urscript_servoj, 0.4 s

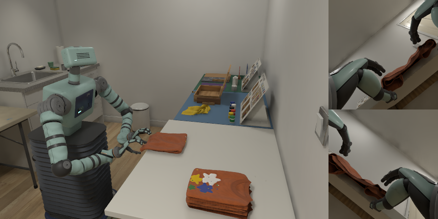R joints 36 38 -69 106 -62 -85 139, 504 -79 -1, 95 19 -24, 24 0 97, 53, tips 12 7 105, 18 72 105, 3 72 105. L joints 37 35 -71 103 -61 -87 140, 502 63 -11, 95 -19 -24, -25 0 -97, 56, tips 12 -5 104, 18 -73 105, 3 -74 106. Torso joints 157. Base. Camera 982 -1222 690, -26 90 -35, 96 27 -3
servoj([0.6275, 0.6603, -1.2031, 1.8512, -1.0737, -1.4917, 2.4294]) # right
rq_move(88) # right
set_thumb([0.012, 0.007, 0.105]) # right
set_index([0.018, 0.072, 0.105]) # right
set_middle([0.003, 0.072, 0.105]) # right
servoj([0.6485, 0.6098, -1.2402, 1.8006, -1.0610, -1.5266, 2.4383]) # left
rq_move(79) # left
set_thumb([0.012, -0.005, 0.104]) # left
set_index([0.018, -0.073, 0.105]) # left
set_middle([0.003, -0.074, 0.106]) # left
set_torso([0.157])
set_base([0.000, 0.000, 0.0000])

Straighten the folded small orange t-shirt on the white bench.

servoj([0.6705, 0.6523, -1.2096, 1.7940, -1.0715, -1.4975, 2.4697]) # right
set_thumb([0.012, 0.006, 0.105]) # right
servoj([0.6880, 0.5964, -1.2468, 1.7302, -1.0699, -1.5395, 2.4968]) # left
set_base([0.000, 0.000, 0.0001])
